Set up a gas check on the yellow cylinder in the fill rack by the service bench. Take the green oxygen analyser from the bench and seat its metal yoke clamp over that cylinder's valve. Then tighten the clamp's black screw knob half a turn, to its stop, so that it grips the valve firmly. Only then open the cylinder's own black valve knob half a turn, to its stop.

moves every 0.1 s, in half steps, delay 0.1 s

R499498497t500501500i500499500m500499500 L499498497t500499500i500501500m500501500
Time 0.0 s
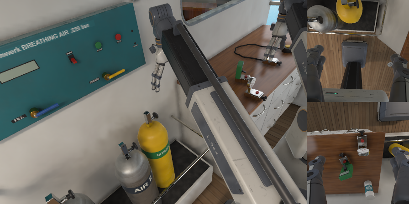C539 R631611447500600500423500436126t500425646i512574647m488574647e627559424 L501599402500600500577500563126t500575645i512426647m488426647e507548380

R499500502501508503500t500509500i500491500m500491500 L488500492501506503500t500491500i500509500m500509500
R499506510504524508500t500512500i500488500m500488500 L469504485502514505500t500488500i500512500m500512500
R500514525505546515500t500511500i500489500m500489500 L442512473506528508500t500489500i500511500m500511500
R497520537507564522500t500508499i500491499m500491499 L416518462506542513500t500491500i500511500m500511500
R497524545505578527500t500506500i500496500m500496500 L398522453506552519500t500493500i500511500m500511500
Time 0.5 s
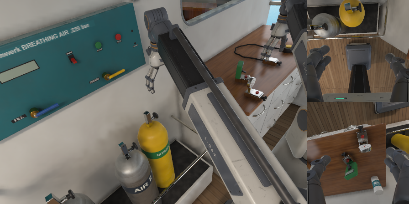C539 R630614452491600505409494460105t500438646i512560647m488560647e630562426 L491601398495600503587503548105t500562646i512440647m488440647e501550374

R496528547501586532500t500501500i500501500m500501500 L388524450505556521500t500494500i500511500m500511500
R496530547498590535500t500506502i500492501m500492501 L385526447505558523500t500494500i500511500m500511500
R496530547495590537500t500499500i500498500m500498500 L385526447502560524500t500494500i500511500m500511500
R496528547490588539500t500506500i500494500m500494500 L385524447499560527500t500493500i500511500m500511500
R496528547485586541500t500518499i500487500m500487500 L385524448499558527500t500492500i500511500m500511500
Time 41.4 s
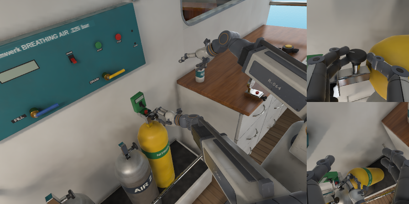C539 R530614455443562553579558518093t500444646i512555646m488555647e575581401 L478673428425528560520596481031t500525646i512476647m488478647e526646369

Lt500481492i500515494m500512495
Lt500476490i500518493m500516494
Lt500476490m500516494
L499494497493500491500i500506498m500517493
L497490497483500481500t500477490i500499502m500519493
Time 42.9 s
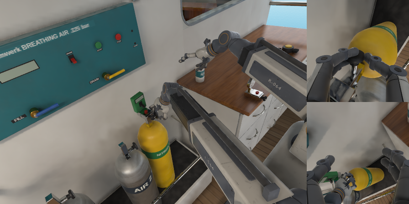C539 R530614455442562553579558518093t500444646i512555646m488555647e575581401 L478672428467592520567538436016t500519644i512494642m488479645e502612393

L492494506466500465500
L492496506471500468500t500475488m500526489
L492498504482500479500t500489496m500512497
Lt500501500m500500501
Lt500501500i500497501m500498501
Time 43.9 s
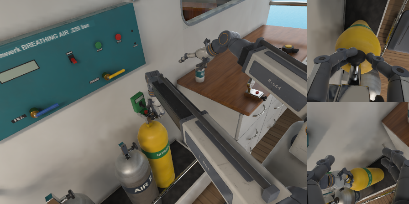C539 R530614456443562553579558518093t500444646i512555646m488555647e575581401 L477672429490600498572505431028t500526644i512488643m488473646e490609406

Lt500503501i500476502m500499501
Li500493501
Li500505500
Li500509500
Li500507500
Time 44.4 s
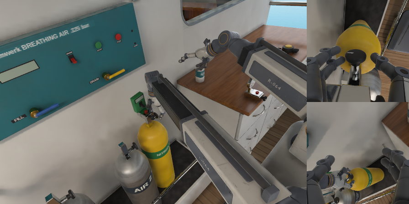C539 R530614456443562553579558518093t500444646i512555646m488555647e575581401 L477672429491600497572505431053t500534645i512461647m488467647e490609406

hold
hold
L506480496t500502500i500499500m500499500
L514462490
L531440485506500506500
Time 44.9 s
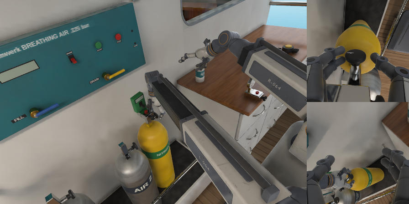C539 R530614456443562553580558518093t500444646i512555646m488555647e575581401 L477671429491600497572505431049t500534645i512467646m488467647e490608406

L545430482511500512500t500504500i500496500m500496500
L559422478517502519500t500509500i500490500m500490500
L565424478520500522500i500491500
L570424476523500525500
L569424478525500526500
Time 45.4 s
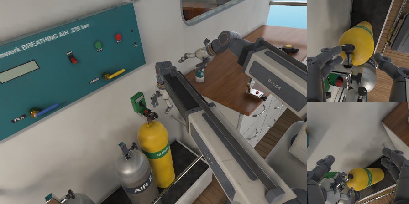C539 R530614455443562553579558518093t500444646i512555646m488555647e575581401 L490652424477597510570523433067t500542645i512459647m488459647e511593392

L569426478523500525500
L564430480522500523500
L550444484517500519500
L536460487512500513500
L519478494
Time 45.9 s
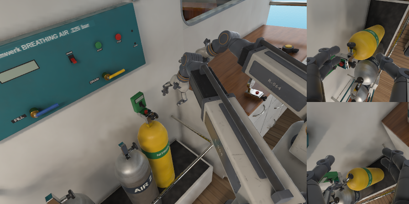C539 R530614455442562553579558518093t500444646i512555646m488555647e575581401 L504637420461588526564546438069t500544645i512457646m488457647e529586379

hold
hold
hold
hold
hold
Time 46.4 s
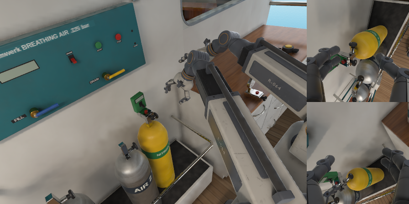C539 R530614455443562553579558518093t500444646i512555646m488555647e575581401 L506635420458586528562550440069t500544645i512457646m488457647e532585378

hold
hold
hold
hold
hold
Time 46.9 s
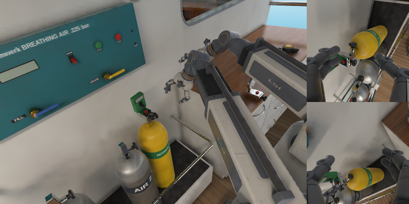C539 R530614455443562553579558518093t500444646i512555646m488555647e575581401 L506635420458586528562550440069t500544645i512457646m488457647e532585378

done
